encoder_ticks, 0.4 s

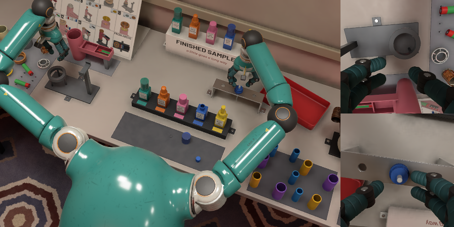R joints 135 63 -84 73 106 -97 -59, 620 -210 125, -1 0 -100, -16 99 1, 34, tips 0 -26 145, 12 25 147, -12 25 147. L joints 150 108 -95 93 -74 109 97, 456 482 183, 0 0 -100, 17 99 0, 28, tips 0 23 146, 12 -22 147, -12 -22 146. Torso joints 279. Base. Camera -477 -301 1520, 52 18 -84, 35 -94 2
3581,2760,1088,2879,3252,945,1379,34,0,-26,145,12,25,147,-12,25,147,3760,3281,962,3103,1200,3283,3147,28,0,23,146,12,-22,147,-12,-22,146,279,0,0,2048

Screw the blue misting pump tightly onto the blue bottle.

3549,2765,1092,2904,3237,973,1342,30,0,-23,145,12,21,147,-12,21,147,3760,3281,962,3103,1200,3284,3147,28,0,23,146,12,-22,147,-12,-22,146,279,0,0,2048
